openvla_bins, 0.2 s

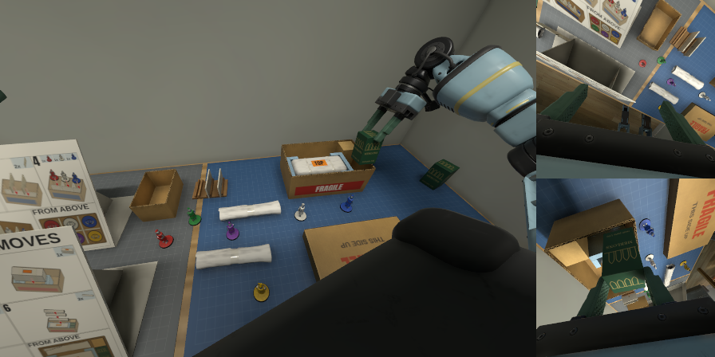R 316 -136 538, -45 75 47, 13 58 -80, 53. L -379 -82 189, 0 70 72, 90 -31 30, 110. Base. Head -26 46. Camera 505, 0 -70 -72

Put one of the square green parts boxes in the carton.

128 134 134 126 128 128 109 128 128 128 128 128 128 255 128 128 128 128 128
